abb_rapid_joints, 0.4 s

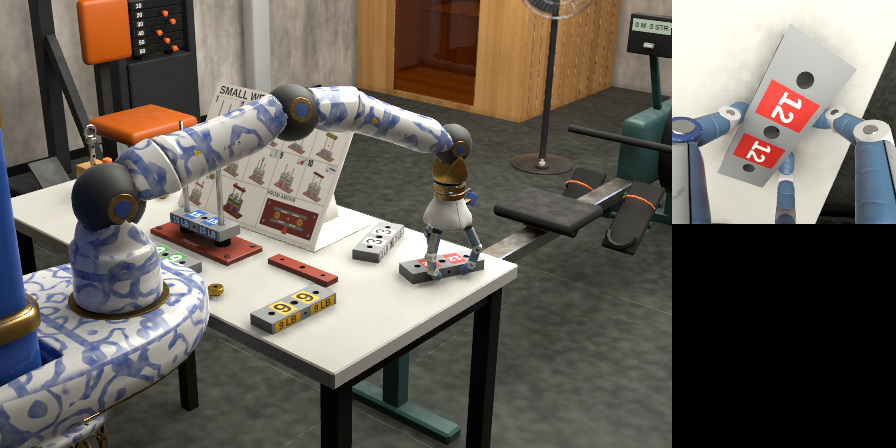R joints 12 69 -22 46 22 68 86, 658 -214 15, -1 0 -100, -40 -91 0, 61, tips 0 -45 146, 29 19 145, -29 20 145. Torso joints 513. Base. Camera -659 -1139 773, 68 63 -39, 68 -74 0
MoveAbsJ [11.6,69.5,-21.5,45.9,21.7,67.9,85.8], vmax, fine, tool0;
g_MoveTo 60.6;
Set_thumb [0.0,-45.4,145.7];
Set_index [28.6,19.5,144.7];
Set_middle [-28.7,19.9,144.7];
Set_torso [512.5];
Set_base [0.0,0.0,0.0];

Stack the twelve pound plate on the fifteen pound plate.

MoveAbsJ [11.0,64.4,-22.0,49.3,21.1,69.7,85.2], vmax, fine, tool0;
g_MoveTo 39.4;
Set_thumb [0.0,-13.8,135.9];
Set_index [12.1,-3.4,134.7];
Set_middle [-11.2,-3.9,134.7];
Set_base [0.0,0.1,0.0];
